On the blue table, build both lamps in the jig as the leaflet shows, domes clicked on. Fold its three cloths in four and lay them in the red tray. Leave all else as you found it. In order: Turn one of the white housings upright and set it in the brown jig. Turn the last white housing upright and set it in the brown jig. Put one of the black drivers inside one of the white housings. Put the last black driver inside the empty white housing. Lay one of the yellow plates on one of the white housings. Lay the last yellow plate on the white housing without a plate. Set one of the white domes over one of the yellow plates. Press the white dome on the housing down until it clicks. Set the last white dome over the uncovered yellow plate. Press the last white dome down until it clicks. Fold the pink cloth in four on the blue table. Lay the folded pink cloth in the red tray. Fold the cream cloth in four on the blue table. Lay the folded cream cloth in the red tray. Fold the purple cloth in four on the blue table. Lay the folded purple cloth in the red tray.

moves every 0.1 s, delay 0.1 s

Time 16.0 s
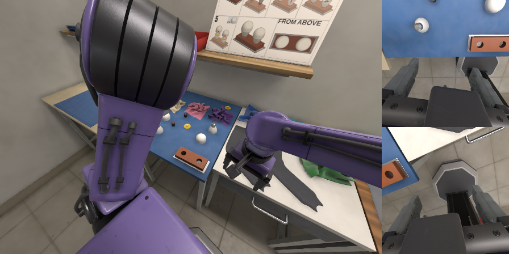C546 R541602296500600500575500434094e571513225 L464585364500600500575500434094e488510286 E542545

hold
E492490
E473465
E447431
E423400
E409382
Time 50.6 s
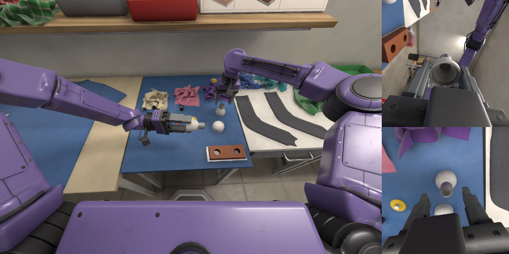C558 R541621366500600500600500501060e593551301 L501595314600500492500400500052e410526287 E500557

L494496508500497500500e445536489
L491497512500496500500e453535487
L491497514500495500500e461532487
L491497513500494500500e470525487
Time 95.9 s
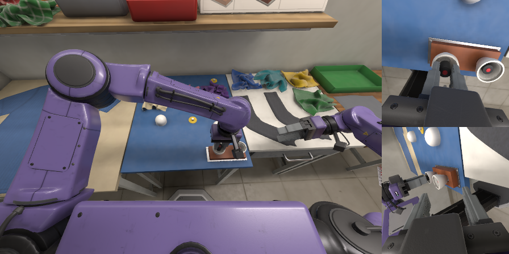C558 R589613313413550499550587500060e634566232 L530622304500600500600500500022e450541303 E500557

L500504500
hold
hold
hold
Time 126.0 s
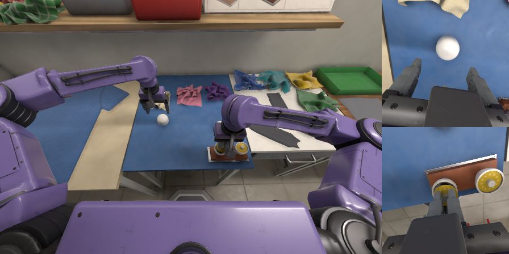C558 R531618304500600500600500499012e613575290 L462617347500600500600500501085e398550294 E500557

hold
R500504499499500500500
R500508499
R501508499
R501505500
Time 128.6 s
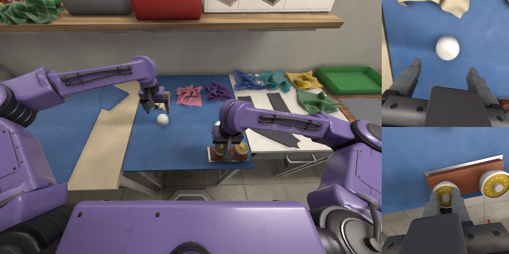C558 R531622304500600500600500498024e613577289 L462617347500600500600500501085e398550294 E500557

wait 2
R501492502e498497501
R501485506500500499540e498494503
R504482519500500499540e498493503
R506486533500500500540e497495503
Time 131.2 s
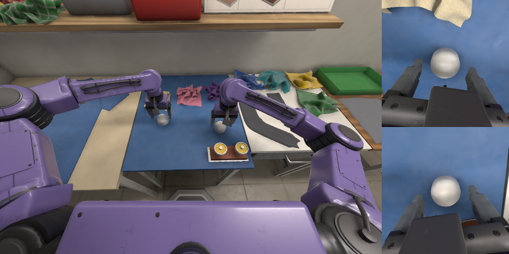C558 R538635339500600500600500498080e607588293 L463634350500600500600500499082e401557298 E500557

R500518500 L500520500e501512503
R500511500 L500512499
hold
hold
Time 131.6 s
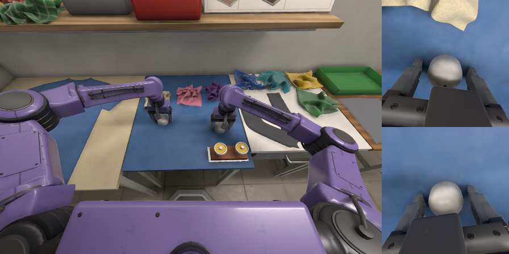C558 R538639339500600500600500499079e607590292 L463639350500600500600500499082e401560299 E500557

hold
hold
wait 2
R500500500500500500494 L500500500500500500494
hold
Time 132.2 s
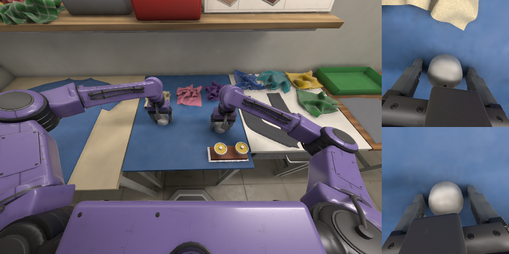C558 R538639339500600500600500499073e607590292 L463639350500600500600500499079e401560299 E500557

R500500500500500500494
L500500500500500500494
R500500500500500500494
L500500500500500500494
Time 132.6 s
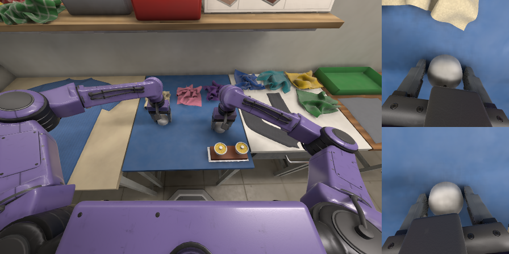C558 R538639339500600500600500499061e607590292 L463639350500600500600500499070e401560299 E500557

R500500500500500500494
L500500500500500500494
R500500499500500500494
L500500500500500500494
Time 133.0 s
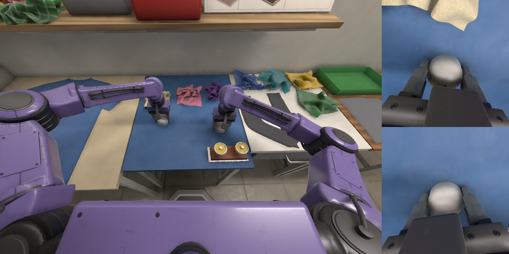C558 R538639339500600500600500499059e607590292 L463639350500600500600500499059e401560299 E500557

hold
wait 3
R500491499
R501480498
R504467494
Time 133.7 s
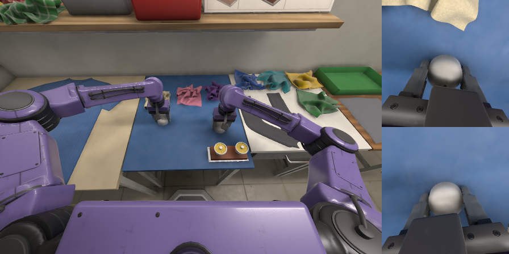C558 R538638339500600500600500499059e607588292 L463639351500600500600500499058e401560299 E500557

R507460489499500501500e511480496
R513460479e517481489
R518464471
R523469464
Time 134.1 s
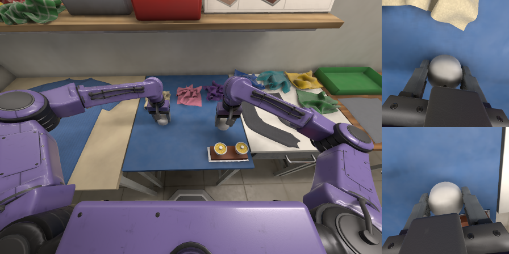C558 R540627336499600500600501499059e611583291 L463640351500600500600500499058e401560299 E500557

R524472461
R524478458
R522484457e524489467
R518491461
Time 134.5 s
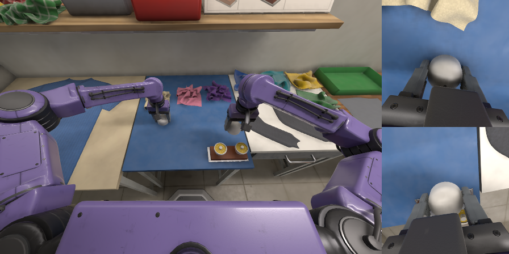C558 R549616321499600500600501499059e623575278 L463640351500600500600500499058e401560299 E500557

R513496469
R507499481
hold
R501500498
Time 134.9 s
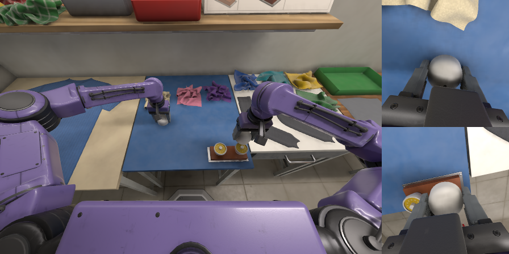C558 R553614311499600500600501499059e626574272 L463640351500600500600500499058e401561299 E500557

hold
hold
R500502497
R500504494
R501507488501500499500
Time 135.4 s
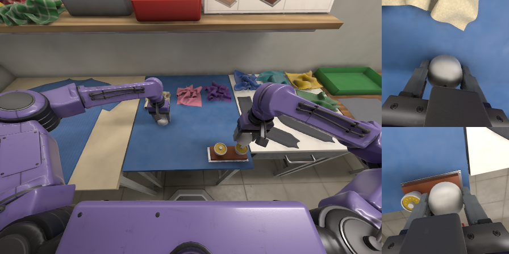C558 R553615310499600499600501499059e627574271 L463640350500600500600500499058e401560299 E500557

R501508486
R501511486
R501514490
R501514494
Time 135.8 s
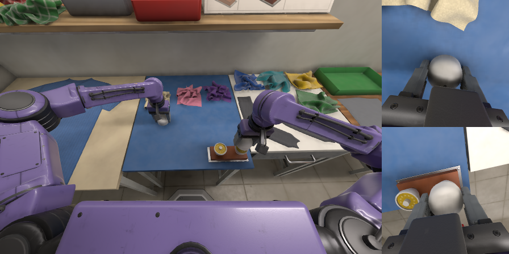C558 R554618306500600501600500499059e628575268 L463640351500600500600500499058e401561299 E500557

R500512498
R500507499
hold
hold
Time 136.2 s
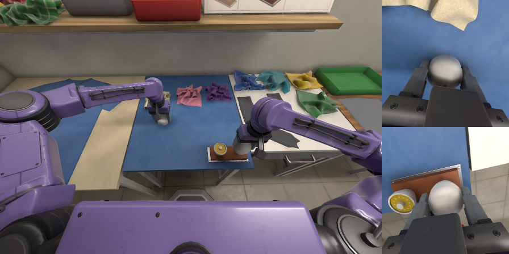C558 R554622304500600500600500499059e629576267 L463640350500600500600500499058e401560299 E500557

hold
R499500501
hold
R499502500
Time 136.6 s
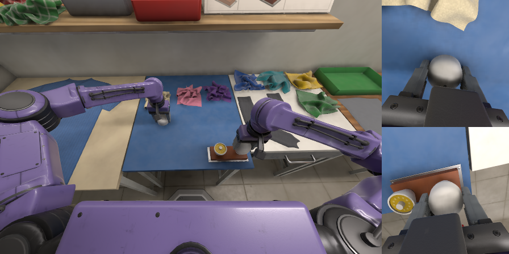C558 R554622305500600500600500499059e628576268 L463640351500600500600500499058e401560299 E500557

R500503500
R500504499
R500504500
R500504500
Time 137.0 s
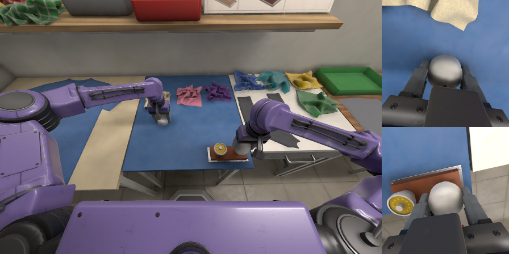C558 R554623305500600500600500499059e629576267 L463640351500600500600500499058e401560299 E500557

R500504500
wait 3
R500504500
R500505500
R500506500
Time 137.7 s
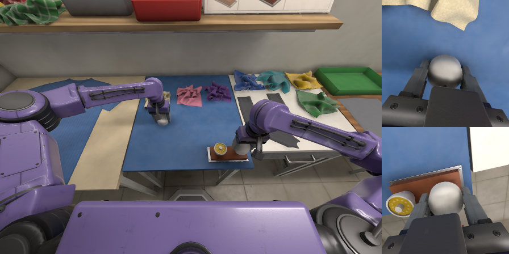C558 R554624305500600501600500499059e629576268 L463640351500600500600500499058e401561299 E500557

R500507500
hold
hold
hold
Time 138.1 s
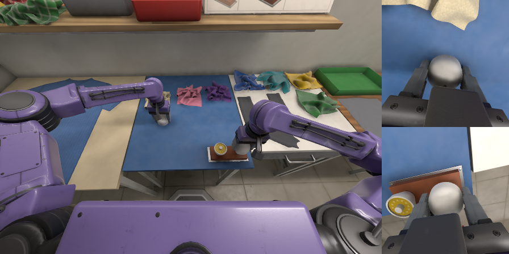C558 R554624305500600501600500498059e629576268 L463640351501600500600499499058e401561299 E500557

R500507500e501507499
R500508500
R500509500
R500509500
hold
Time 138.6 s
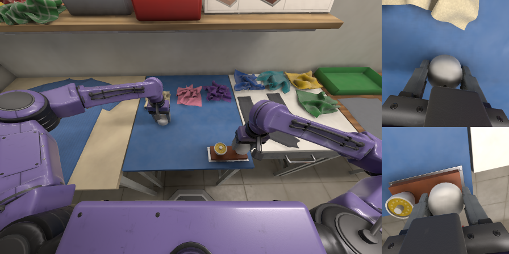C558 R554624305500600501600500498059e629577268 L463640351500600500600500499058e401560299 E500557

hold
hold
R501503499
R501501499500501500512
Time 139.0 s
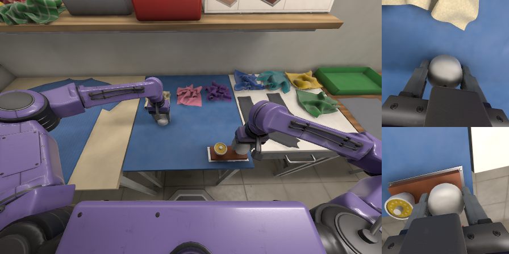C558 R554625305500600501600500499059e629577268 L463640351501600500600499499058e401560299 E500557

R500500500
R500499500
hold
hold
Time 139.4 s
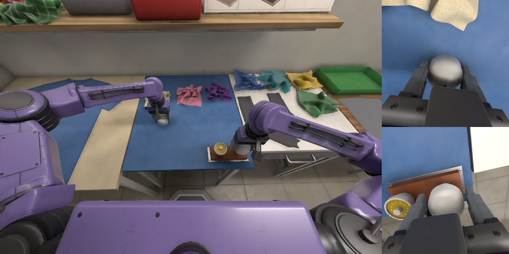C558 R554625305500600501600500498071e628577267 L463640351500600500600500499058e401560299 E500557

R500500500
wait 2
R500487500499499500500
R500474500
R500464500
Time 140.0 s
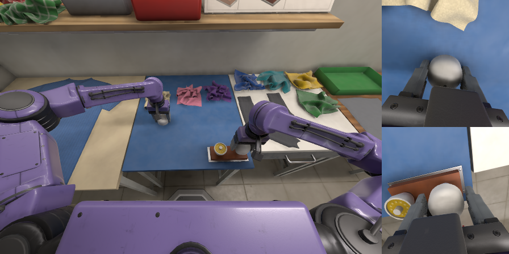C558 R554624305500600500600500498071e628577267 L463640351500600500600500499058e401560299 E500557

R500465499
R500475499
hold
hold
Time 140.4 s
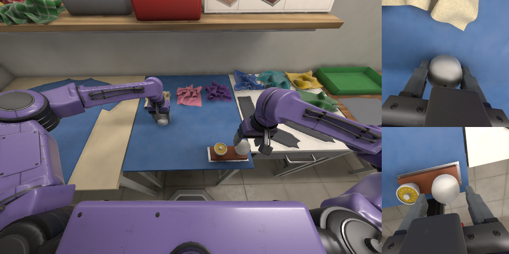C558 R554612304500600500600500499071e628572269 L463640351500600500600500499058e401560299 E500557

hold
R500500500500500501494
hold
R500500500500500500494
